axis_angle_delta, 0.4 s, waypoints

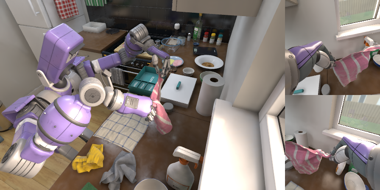R 610 -125 323, 16 42 -89, 99 0 17, 0, tips 15 43 124, 23 52 126, 3 47 125, -13 46 122. L 609 116 322, 16 -42 -89, -98 0 -17, 0, tips 14 -41 125, 21 -49 125, 5 -49 126, -13 -47 121. Base. Camera 723 -506 754, -24 71 -66, 96 29 -5

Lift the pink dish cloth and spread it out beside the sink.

right position: 0.0 -0.1 -0.2; rotation: 1.00 0.00 0.02 0.5; thumb: 0.6 3.6 -2.1; index: -0.5 -2.7 -1.3; middle: 0.2 -1.1 -0.7; ring: 0.0 0.1 0.0
left position: 0.0 0.0 0.2; rotation: -1.00 -0.01 -0.10 0.3; thumb: 0.6 -3.9 -2.2; index: -0.3 2.5 -1.3; middle: 0.0 1.2 -0.7; ring: 0.0 0.0 0.0
